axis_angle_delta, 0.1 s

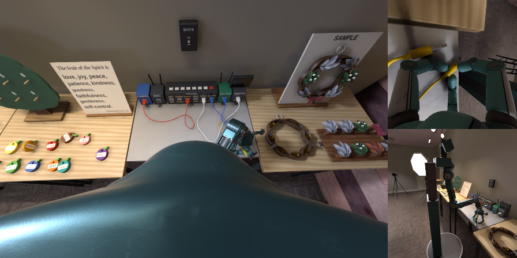R 297 -275 8, -45 -33 -83, -85 45 28, 23, tips 0 -19 136, 17 10 137, -17 10 136. Base. Head 1 64. Camera 92 1 717, 44 1 -90, 2 -100 0

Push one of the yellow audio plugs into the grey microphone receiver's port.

position: 0.0 0.0 -0.2; gripper: 1.5; thumb: 0.0 0.3 0.0; index: -0.4 -0.3 0.0; middle: 0.4 -0.2 0.0
base: 0.0 0.0 0.0
